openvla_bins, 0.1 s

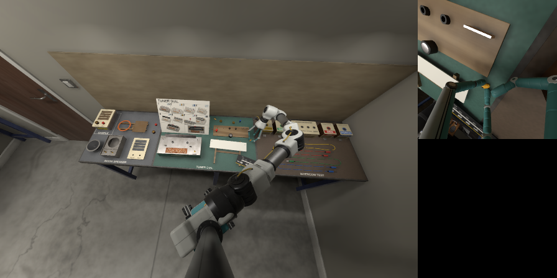R 363 4 1203, -28 71 64, 95 31 8, 15, tips 0 -11 200, 14 7 146, -13 8 201. Base. Head -35 62. Camera 1080, 0 -46 -89

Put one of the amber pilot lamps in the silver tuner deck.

128 127 125 128 128 128 22 128 127 128 128 128 128 128 128 128 128 128 128 128 128
